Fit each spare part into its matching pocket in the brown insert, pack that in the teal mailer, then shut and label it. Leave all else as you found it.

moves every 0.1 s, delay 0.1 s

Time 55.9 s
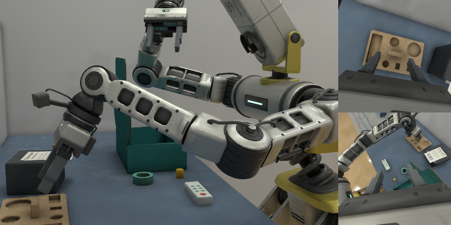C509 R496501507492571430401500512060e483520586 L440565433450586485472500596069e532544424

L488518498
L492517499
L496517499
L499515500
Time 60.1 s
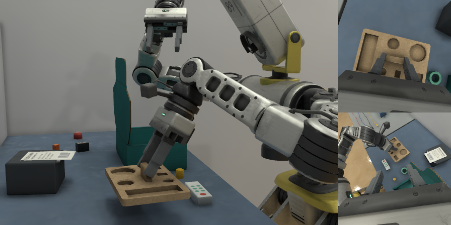C509 R496501507492571430401500512060e483520586 L488564444451586485472500596044e561540401

L501529494500504500500
L500527497
L500521499
L500512500
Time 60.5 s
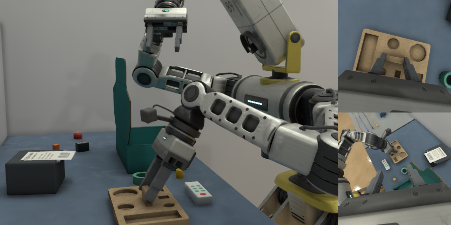C509 R496501507492571430401500512060e483520586 L488575442450586487475500597044e566545400

hold
hold
hold
R486495505501503500500e504492512 L500502500500500500513
R471490511501506500500e506489517
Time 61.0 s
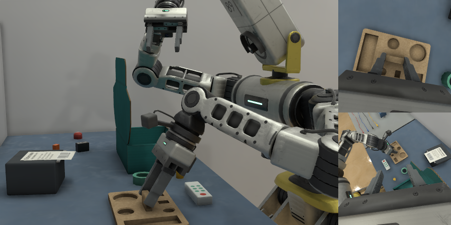C509 R496501507492571430401500512060e483519588 L488575442450586487475500597044e566545400

R461487515501508500500
R459487515501508500500e505490511 L500500499
R462489514502507500500
R467492513502506500500e505490509 L500497500
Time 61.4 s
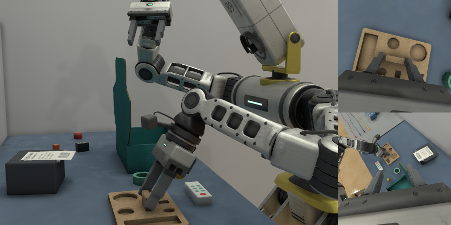C509 R480496514484572433403500523060e486515593 L488576442450586487475500597057e566545400

R470495511502505499500e506490509 L500487500
R471496511502505499503 L501476499
R471498512502504500500 L504473494500501501500
R470499512502504500500 L507475489500502503500
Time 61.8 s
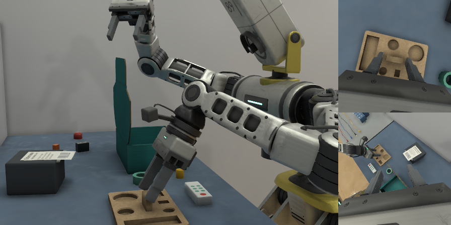C509 R465494519480575437405500530063e487511595 L489568441449585487476500597057e566542400

R471501512503504500500 L510478486499503504500
R472504512503503499500 L510481485499503504500
R473506512503501499500 L510482484499503504500
R475508512503500499500 L510483484499503504500
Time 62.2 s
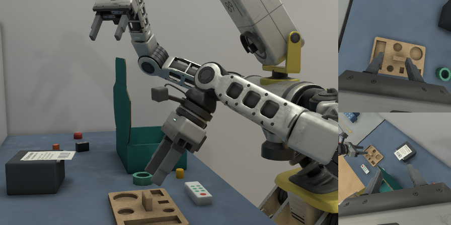C509 R453495525479577440406500534063e487511594 L493559435444582489480500598057e575540397

R478510512503500499500 L510482485499503504500
R479513513503500499503 L511482485499503504500
R480515514503498499500 L511481484500504504500
R482516513503497499500 L511481484500504504500
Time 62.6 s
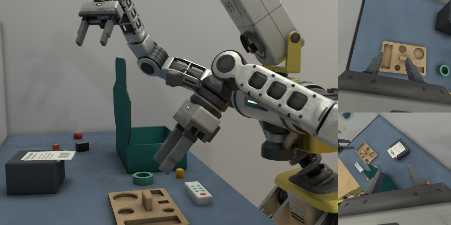C509 R445499529481580443406501533066e487512594 L497552429439579490484500599057e586537396

R485518513503497500500e499504505 L510482484499503504500
R486519514503496500500e502503510 L510482484499503504500
R488520515503495499500 L511481484500503504500
R490521515503495499503 L511482484500503504500
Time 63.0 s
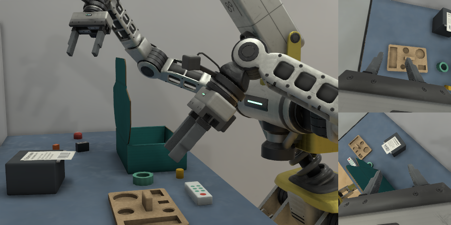C509 R438508536485583446404500526066e487513596 L502543421434574493490500599057e596535396

R491523515503494500500 L511481484499503504500
R491524515502494500500 L510481484499503504500
R492524515502493499500 L507488489
R493525515502493499500 L503496496
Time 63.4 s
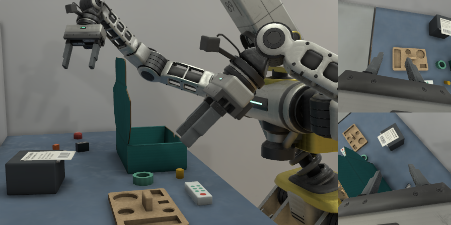C509 R435517542490585448402500519069e487518599 L506536415430571495493500600057e604534397

R494525516502492500500
R494526516502492500500
R495527516502492500500
R495527516502491500500
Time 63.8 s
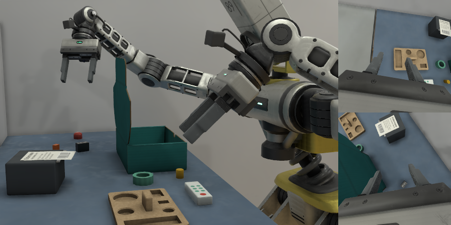C509 R432528548496586449400500507069e487523602 L507536415430571495494500600057e604534397

R496527516502491500500
R496527514502491500500
R497527514502490500500
R497526514502490500500
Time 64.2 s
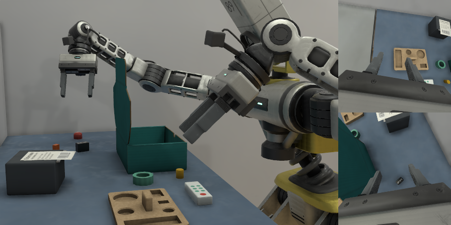C509 R430541555504588452400500491069e487528605 L507536415430571495494500600057e604534397

R498526514502489500500
R498527514502488501500
R498529514502487501500
R498529514502486501500
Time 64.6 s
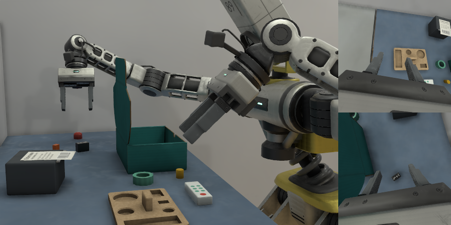C509 R429552561511589456403500474069e487532605 L507536415430571495494500600057e604534397

R499529513503485501500
R500528512503484501500
R501528512503484501500
R501525510502485501500
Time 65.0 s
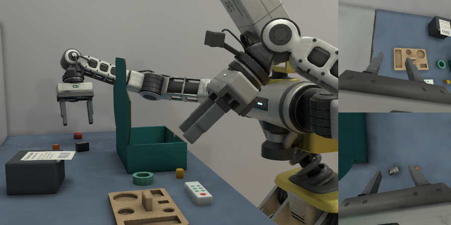C509 R429563566519590462410500455069e486535603 L507536415430571495494500600057e604534397

R500515506501490501500
hold
R500499501501500500500
hold
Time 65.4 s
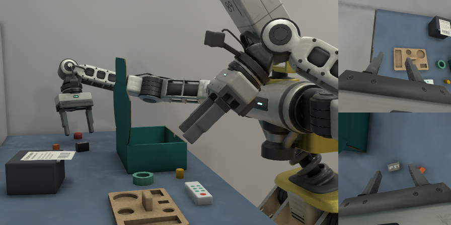C509 R429569568522591466416500445069e485536603 L507536415430571495494500600057e604534397

R501502499500500500485
R505511495500499500500
R508521493500498500481
R506524494
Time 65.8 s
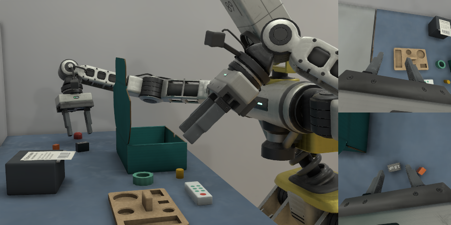C509 R431571567523591466417500444048e486539605 L507536415430571495494500600057e604534397

R503521497
R501513499
hold
hold
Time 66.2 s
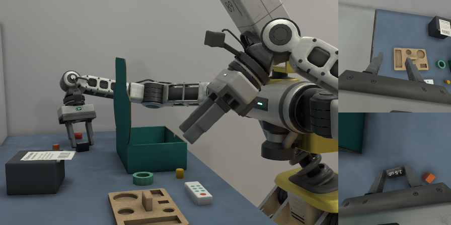C509 R432579566523591466417500444049e487542606 L507536415430571495494500600057e604534397

R500500500500500500460
R500500500500500500460
R500500500500500500463
hold
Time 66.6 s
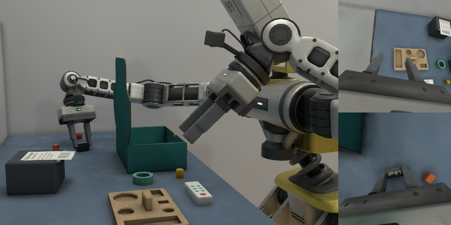C509 R432579566523591466417500444037e487542606 L507536415430571495494500600057e604534397

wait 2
R500486499500501500500
R500472498500504500500
R498463495499510500500
R497464494498516499500
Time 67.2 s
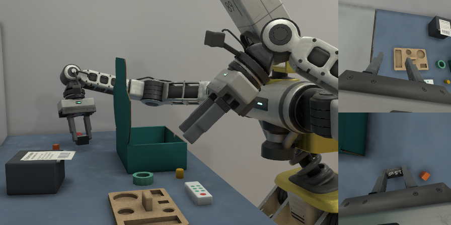C509 R432569565520591465414500450037e487538606 L507536415430571495494500600057e604534397

R497465492497519499500
R497466491497519499500
R497467490497518499500
R497469489498517499500
